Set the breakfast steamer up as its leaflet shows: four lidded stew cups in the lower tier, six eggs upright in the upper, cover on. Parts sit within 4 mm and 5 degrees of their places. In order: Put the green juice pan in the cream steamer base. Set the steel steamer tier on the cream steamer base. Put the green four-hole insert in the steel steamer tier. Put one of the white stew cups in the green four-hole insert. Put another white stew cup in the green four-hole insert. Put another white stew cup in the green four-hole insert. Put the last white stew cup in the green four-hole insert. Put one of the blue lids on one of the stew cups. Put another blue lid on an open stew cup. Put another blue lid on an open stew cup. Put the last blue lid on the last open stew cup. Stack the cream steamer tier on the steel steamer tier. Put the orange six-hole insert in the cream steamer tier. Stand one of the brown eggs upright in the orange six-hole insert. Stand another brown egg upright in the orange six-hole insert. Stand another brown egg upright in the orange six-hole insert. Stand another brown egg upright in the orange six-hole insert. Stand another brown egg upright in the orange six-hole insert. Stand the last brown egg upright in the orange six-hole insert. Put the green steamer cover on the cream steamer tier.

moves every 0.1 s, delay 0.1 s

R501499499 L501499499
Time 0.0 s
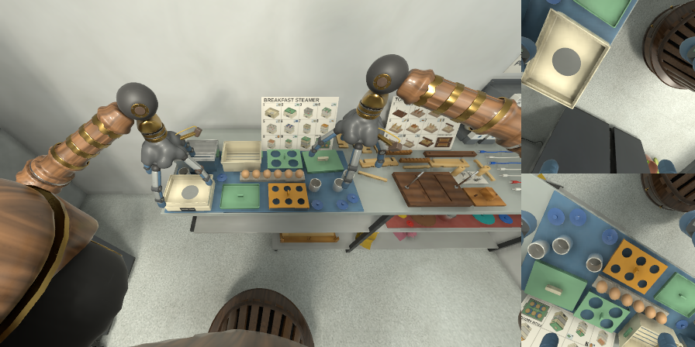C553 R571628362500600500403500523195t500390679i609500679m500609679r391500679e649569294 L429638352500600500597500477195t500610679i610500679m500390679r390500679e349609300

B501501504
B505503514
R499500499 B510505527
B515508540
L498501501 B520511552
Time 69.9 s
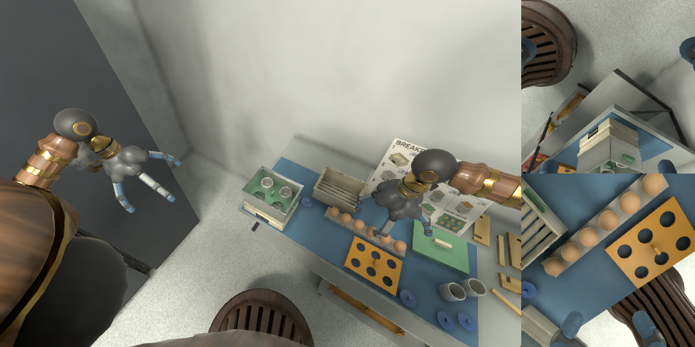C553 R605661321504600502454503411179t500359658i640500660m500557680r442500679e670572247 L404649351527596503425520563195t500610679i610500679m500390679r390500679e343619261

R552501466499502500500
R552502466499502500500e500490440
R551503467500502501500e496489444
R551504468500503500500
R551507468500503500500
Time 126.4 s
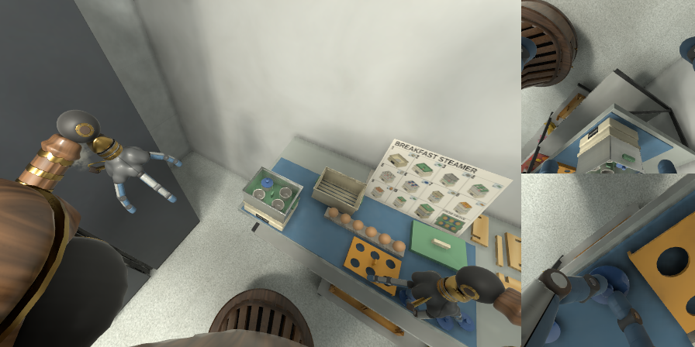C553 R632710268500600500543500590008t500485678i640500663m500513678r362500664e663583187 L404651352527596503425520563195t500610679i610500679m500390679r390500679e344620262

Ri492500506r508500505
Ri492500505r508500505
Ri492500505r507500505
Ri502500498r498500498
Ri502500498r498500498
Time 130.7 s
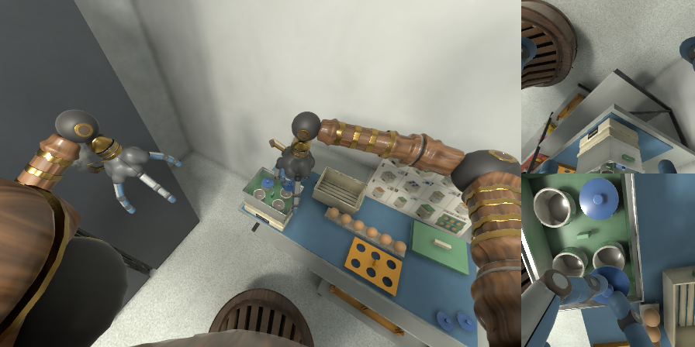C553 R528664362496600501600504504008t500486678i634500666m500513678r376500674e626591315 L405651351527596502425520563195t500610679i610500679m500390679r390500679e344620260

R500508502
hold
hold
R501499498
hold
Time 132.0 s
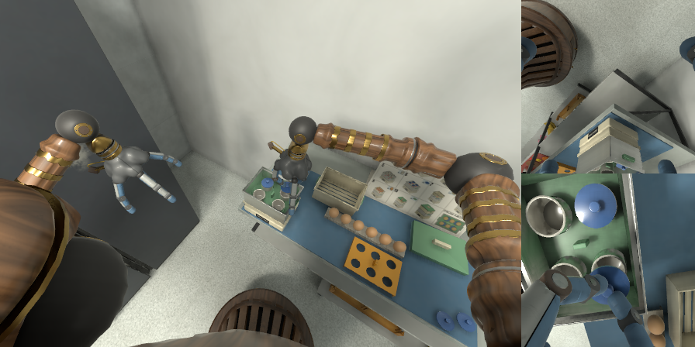C553 R527669363495600501600505501008t500486678i634500666m500513678r376500674e624594315 L405651351527596503425520563195t500610679i610500679m500390679r390500679e344620260

R502513499
R501511499
R501509499
R501507499
R501504498
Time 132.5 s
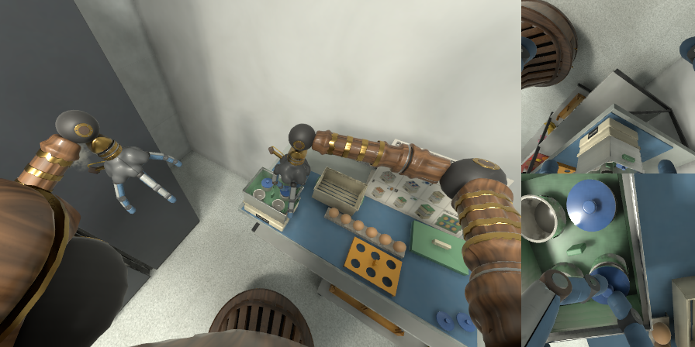C553 R527676363495600500600505500008t500486678i634500666m500513678r376500674e623597314 L405651351527596503425520563195t500610679i610500679m500390679r390500679e344620260

R500503498
R500502499
R501502499
R501502499
R501502499501501500500i503500497
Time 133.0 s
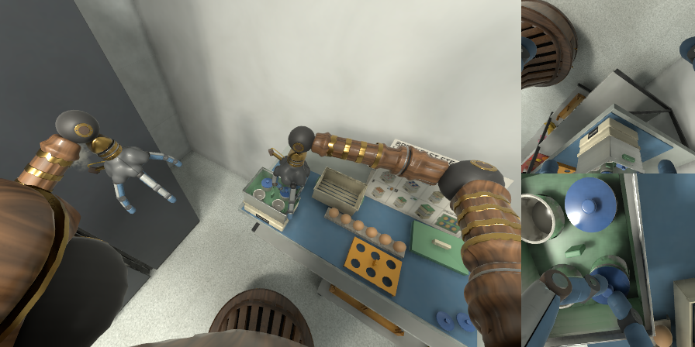C553 R527678363495600500600505500008t500486678i634500666m500513678r375500674e623599314 L405651351527596503425520563195t500610679i610500679m500390679r390500679e344620260

R501501499
R501501498i504500497r497498498
Ri505500496
Rr497497498
hold
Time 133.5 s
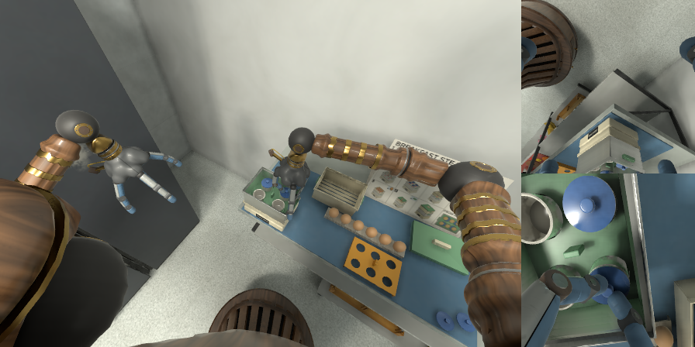C553 R527679363495600501600505500008t500486678i639500662m500513678r374500673e623599314 L405651351527596503425520563195t500610679i610500679m500390679r390500679e344620260

R500499499500500500500t500507497i501500500m500491495r498500499
Rt500502499i500500501m500497498r499500500
Rt500499500i499500501m500501500r500501500
Rm500501500
Rt500498500m500501500
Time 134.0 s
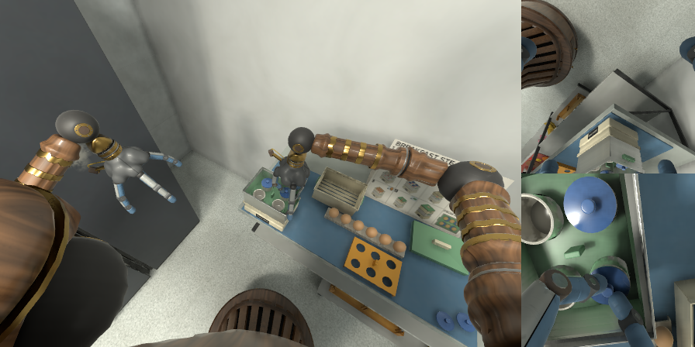C553 R527679363495600500600505500011t500484679i639500661m500515678r373500673e623599314 L405651351527596503425520563195t500610679i610500679m500390679r390500679e344620260

Rt500498499m500502499
Rt500498499m500503499r499499499
Rt500499500
hold
hold
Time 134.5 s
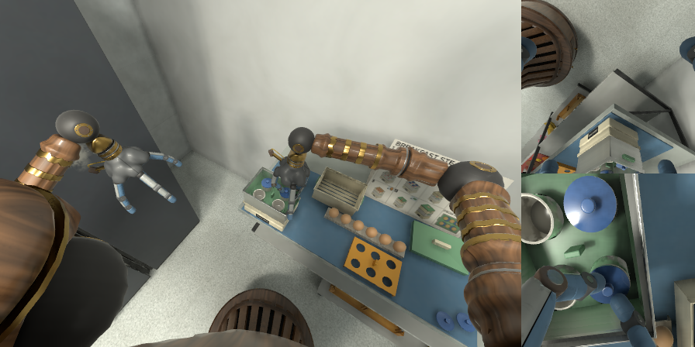C553 R527679363495600500600505500016t500482678i639500662m500518677r375501673e623599314 L405651351527596503425520563195t500610679i610500679m500390679r390500679e344620260

R501487499t500497500i502500499m500503501r493499496
R504475497500499500500i503500498m500503501r485499489e504484503
R515469489500495500500t500497500i505500497m500503501r487500491
R527470479500490500500i504500497m500502501r486500489
R540479469500487500500i503500498
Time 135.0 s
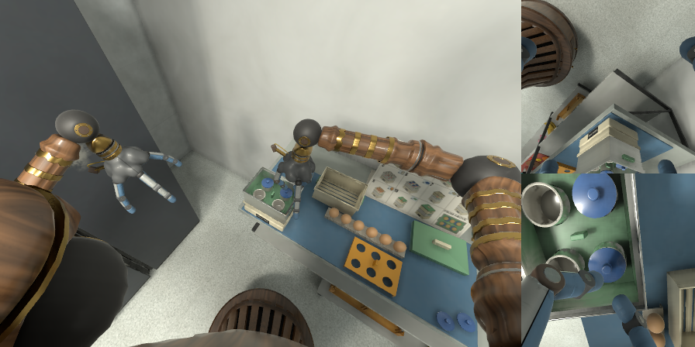C553 R532668360495600500600505506022t500479678i643500659m500521678r365500667e627594313 L405651351527596502425520563195t500610679i610500679m500390679r390500679e344620260

R548490463500485499500r491500492e541489465
R551497461499483499500i501500500m500501500r491500492e542488460
R552499461499481499500t500499501i501500500e541489455
R551500461499480499500r495500496e539491451
R551500461499479499500r496500496e537487448
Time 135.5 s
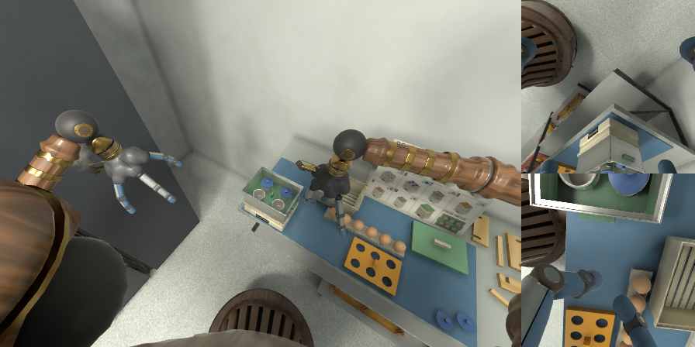C553 R557664340496600500593504537025t500478679i647500657m500522679r357500660e648588292 L404651351527596503425520563195t500610679i610500679m500390679r390500679e344620260

R552500460499478499500r498500498e533485445
R552500460499478499500e530483442
R552500460499478499500e526482439
R551501460499477499500e522480437
R551500461499476500500e517478435
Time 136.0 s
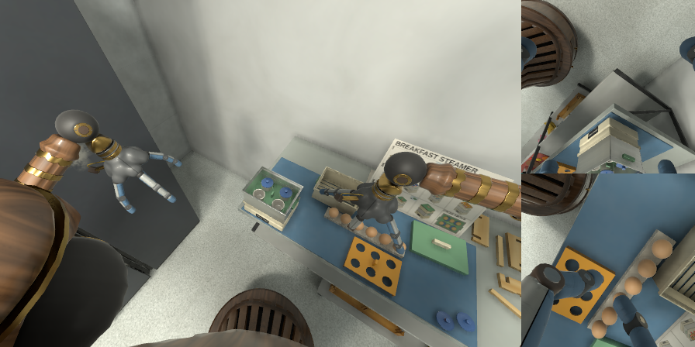C553 R585664319497600499570503572025t500477679i646500657m500522679r354500657e666579260 L404651351527596503425520563195t500610679i610500679m500390679r390500679e344620261

R551500461499476499500e513476434
R551500461500476499500e506475435
R550500462500476499500e502473435
R551501461500477499500
R551502461500477500500
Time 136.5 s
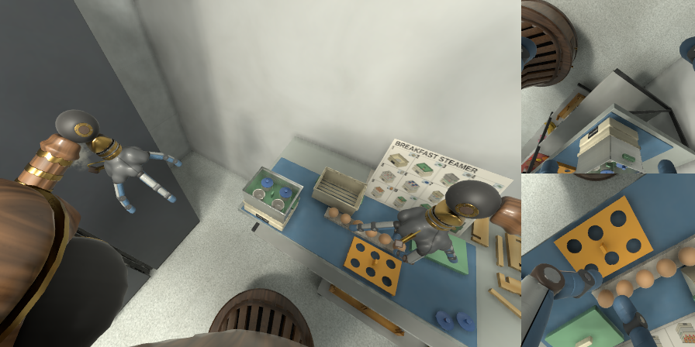C553 R612664298499600499530502595025t500477679i646500657m500522679r354500657e671566222 L404651351527596503425520563195t500610679i610500679m500390679r390500679e344620261

R550504461500476500500
R550505462500477499500e485478449
R550507462500478499500e483480454
R550509462500478499500e483482458
R548513462500478499500e485476470
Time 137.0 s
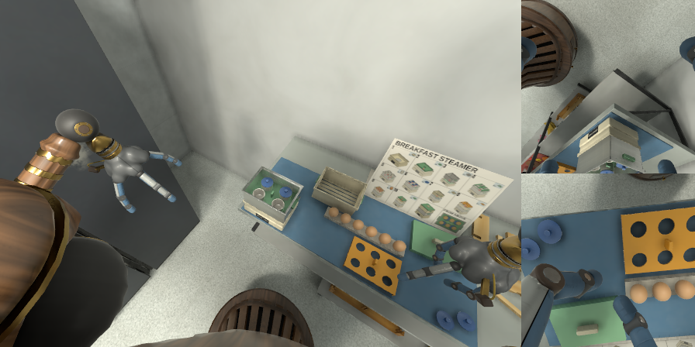C553 R640667277499600499486501599025t500477679i646500657m500522679r354500657e664554189 L404650352527596503425520563195t500610679i610500679m500390679r390500679e343620262

R548516463500479499500e488463487
R547521464501480499500e491465499
R545525466501481500500e495479501
R539531469500483500500e499501498
R533537474500485499500e502517495
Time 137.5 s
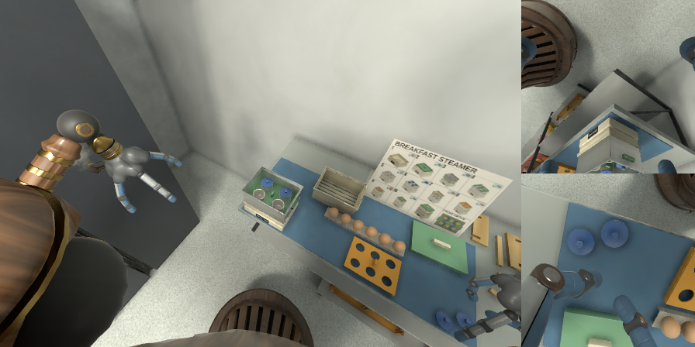C553 R667682256499600499447500585025t500477679i646500657m500522679r354500657e658541180 L404651352527596503425520563195t500610679i610500679m500390679r390500679e344620262

R523538481501488499500e504524497
R513535489500491499500
R505529495500494499500
R501521498500496499500
R500510499500498499500
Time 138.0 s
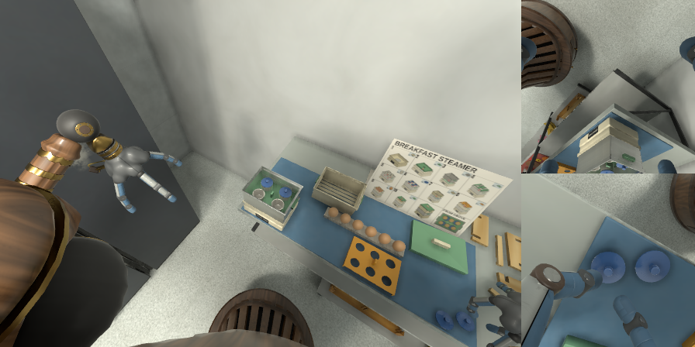C553 R675698251499600500435500576025t500477679i646500657m500522679r354500657e660552180 L404650352527596503425519563195t500610679i610500679m500390679r390500679e343620262

R499503499500499499500
R499499499
hold
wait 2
R499499500
R498499500
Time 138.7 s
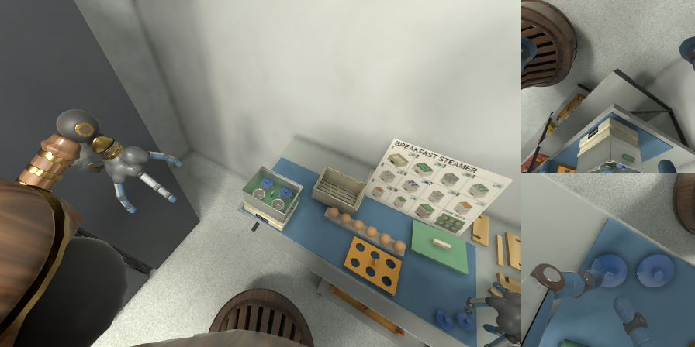C553 R675700251500600500433500574025t500477679i646500657m500522679r354500657e660554181 L404651352527596503425520563195t500610679i610500679m500390679r390500679e343620262

hold
hold
hold
R500508499
R500516499
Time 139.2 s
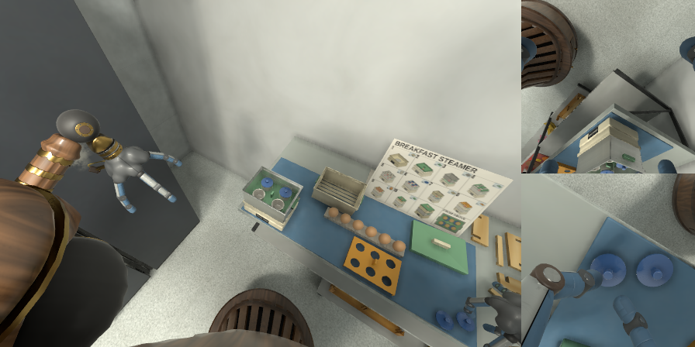C553 R675700251500600500433500574025t500477679i646500657m500522679r354500657e660554181 L404651352527596503425520563195t500610679i610500679m500390679r390500679e343620262

R499519500
R499517500
R499513499
R499508499e502505504
R499503499
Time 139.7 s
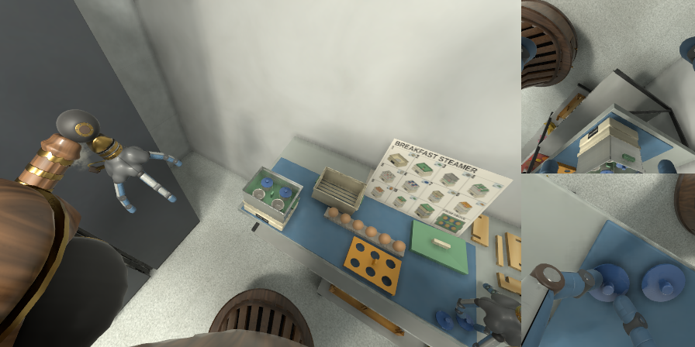C553 R674710251500600500433500574025t500477679i646500657m500522679r354500657e662562182 L404650352527596503425519563195t500610679i610500679m500390679r390500679e343620262

hold
hold
Rt500504499m500498500
R500500499t500506499m500495500
Rt500505500
Rt500504500m500495500
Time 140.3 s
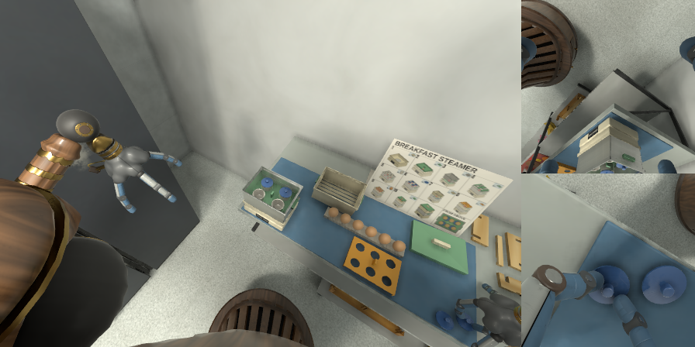C553 R674710251500600500433500574020t500481679i646500657m500521679r354500657e662562182 L404650352527596503425520563195t500610679i610500679m500390679r390500679e343620262

Rt500504500m500495500
Rt500505500m500495500
Rt500501499m500498499
Rt500504497i498500502m500493496r503500503
Rt500508494i494500506m500488492r507500506
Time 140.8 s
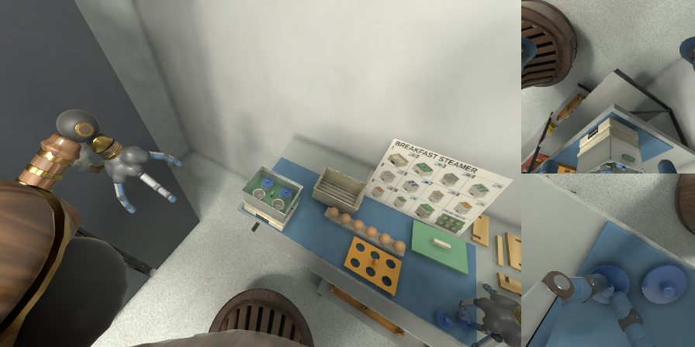C553 R674710251500600500433500574011t500485679i646500657m500515679r354500658e662563182 L404651352527596503425520563195t500610679i610500679m500390679r390500679e344620262

Rt500510494i490500508m500487492r507500506
Rr508500506
Ri492500506r508500506
Ri492500506r508500506
Ri492500505r508500505
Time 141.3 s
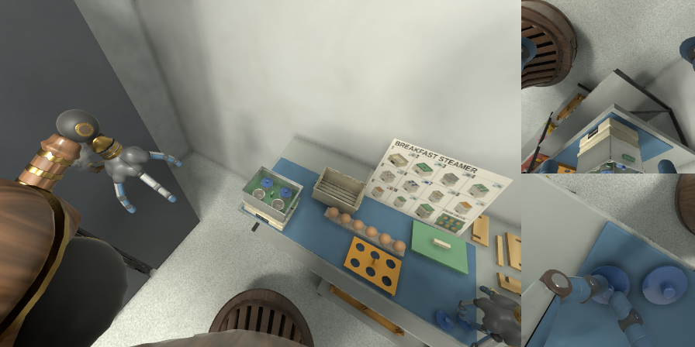C553 R674710251500600500433500574008t500486678i635500667m500514678r365500667e662563182 L404650352527596503425520563195t500610679i610500679m500390679r390500679e343620262

Ri492500505r508500505
Ri502500498r498500498
Ri502500498r498500498
hold
Ri502500498r498500498
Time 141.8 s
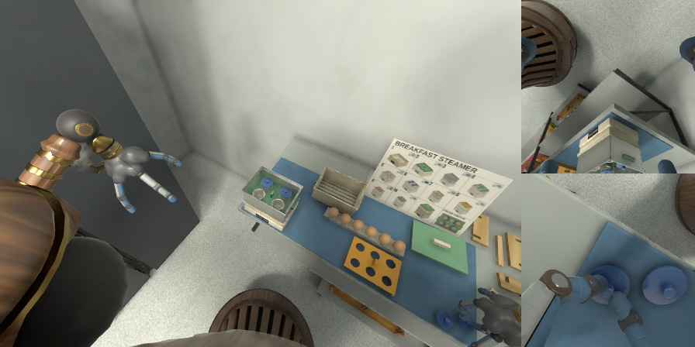C553 R674710251500600500433500574008t500486678i630500670m500514678r370500669e662563182 L404650352527596503425519563195t500610679i610500679m500390679r390500679e343620262

hold
Ri502500498r498500498
Ri502500498r498500498
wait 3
R499489500
R498477500
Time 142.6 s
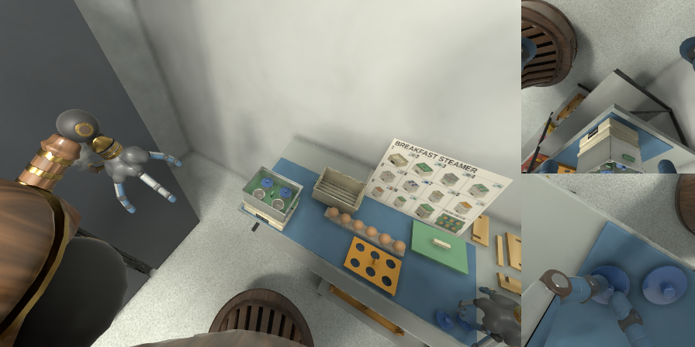C553 R674710251500600500433500574008t500486678i633500666m500514678r367500666e662563182 L404650352527596503425519563195t500610679i610500679m500390679r390500679e343620262

R495465502500501500500
R489458505500502501500
R481453510e495463502
R472452516500502500500e495462505
R464456521500502500500e497468510
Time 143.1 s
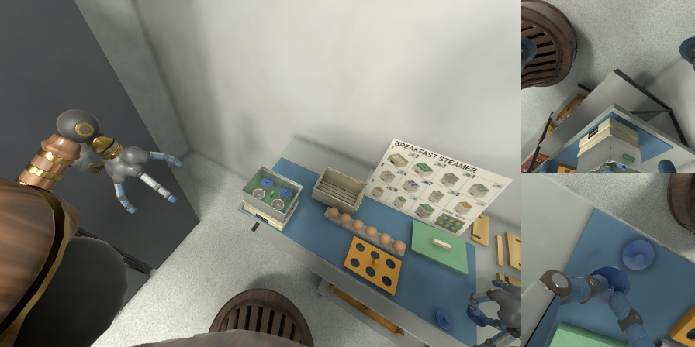C553 R668689255500600500435500576008t500486678i633500666m500514678r367500666e659547181 L404650352527596503425519563195t500610679i610500679m500390679r390500679e343620262

R459463524500502501500e499475513
R455469527500503501500e503483518
R452474529500503501500e506489522
R451478529500502501500e508494527
R449483530500502501500e511500533
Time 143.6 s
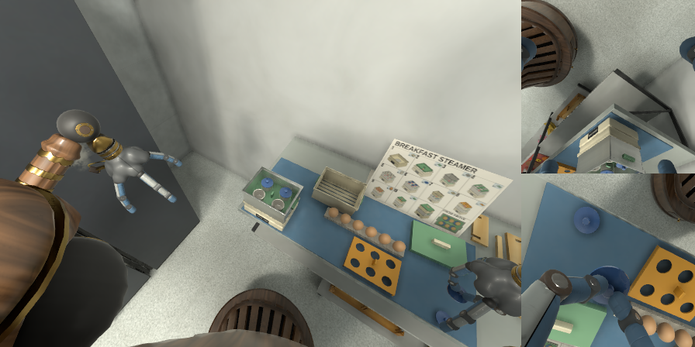C553 R645670270501600500439501579008t500486678i633500666m500514678r367500666e660535189 L404651352527596503425519563195t500610679i610500679m500390679r390500679e344620262

R448485530500503501500e513504537
R448487531501503501500e513507543
R448490531501502501500e512511550
R449491530500502501500e511514555
R448493531500503501500e509517560
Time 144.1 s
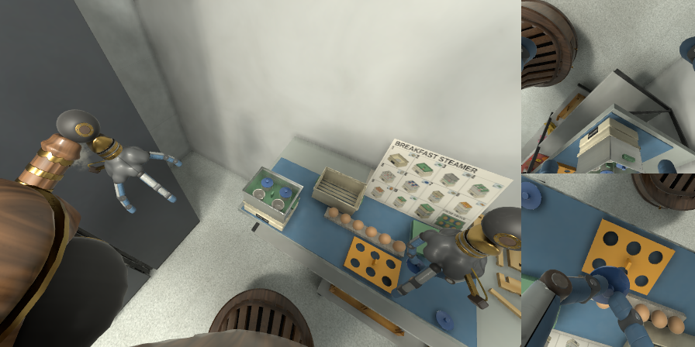C553 R617663287500600500443500582008t500486678i633500666m500514678r367500666e666537211 L404651351527596503425520563195t500610679i610500679m500390679r390500679e344620262

R448494531500503501500e505518565
R448495531500503501500e500519569
R448496531501503501500e494517571
R447498530501502501500
R448498530500502501500
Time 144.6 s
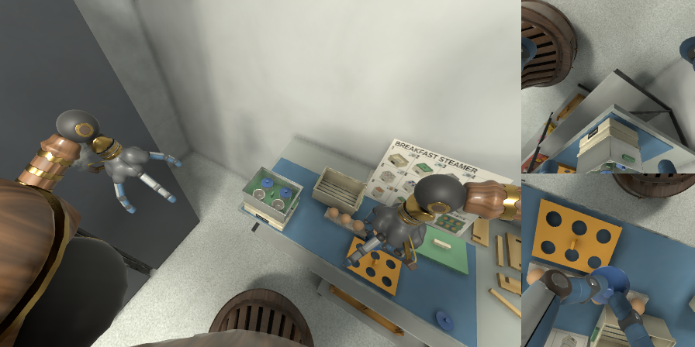C553 R588661305500600500449500586008t500486678i633500666m500514678r367500666e668546248 L404651351527596502425519563195t500610679i610500679m500390679r390500679e344620261

R448498531500503501500
R448499531501503500500e473515567
R448499530501502500500e466513565
R448499530501502501500e463512559
R448499531501502501500e461514554
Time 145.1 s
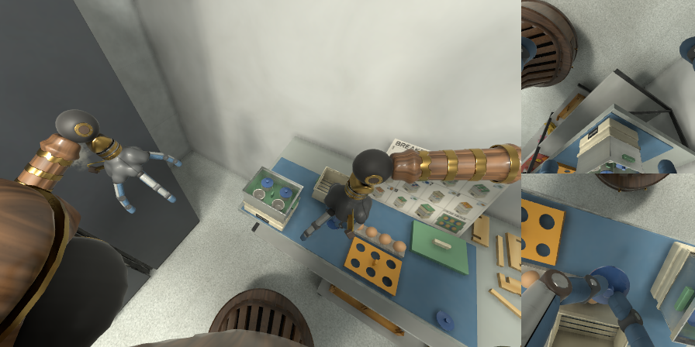C553 R560660322500600500453500588008t500486678i633500666m500514678r367500666e655555286 L404651351527596502425520563195t500610679i610500679m500390679r390500679e344620261

R449500530501502501500e458512550
R450500530501502501500e457511545
R451499530501502501500e457510540
R455501526501502501500e459510534
R461503523e464510527
